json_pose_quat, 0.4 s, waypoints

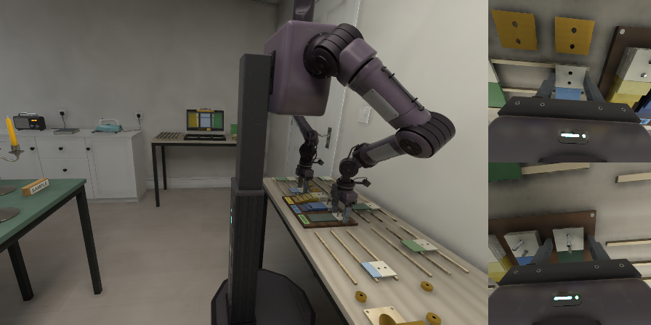R 274 -77 24, 0 0 -100, 1 -100 0, 69. L 232 207 21, 0 0 -100, 0 -100 0, 55. Base. Camera -266 -824 478, 16 95 -28, 99 -15 4
{"right": {"position": [0.274, -0.077, 0.024], "rotation": [0.000, -1.000, -0.004, -0.001], "gripper": 0.069}, "left": {"position": [0.232, 0.207, 0.021], "rotation": [0.000, -1.000, -0.002, 0.000], "gripper": 0.055}, "base": [0.000, 0.000, 0.000]}

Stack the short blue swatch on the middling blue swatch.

{"right": {"position": [0.274, -0.077, 0.039], "rotation": [-0.002, -1.000, -0.006, -0.001]}, "left": {"position": [0.232, 0.207, 0.036], "rotation": [0.001, -1.000, -0.005, -0.001], "gripper": 0.045}, "base": [0.001, 0.000, 0.000]}
